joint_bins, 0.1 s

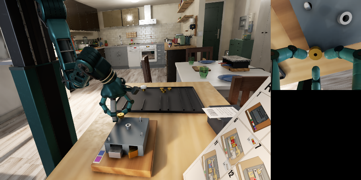R joints 36 20 102 43 -111 115, 441 -173 864, 0 0 -100, -65 -76 0, 40, tips 0 -29 136, 25 14 137, -24 14 136. Torso joints 664. Base. Camera 698 -647 1154, -32 89 -33, 95 32 -7

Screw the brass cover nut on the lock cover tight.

128 131 122 128 130 126 68 128 128 128 128 128 128 128 128 128 128 128 128 128
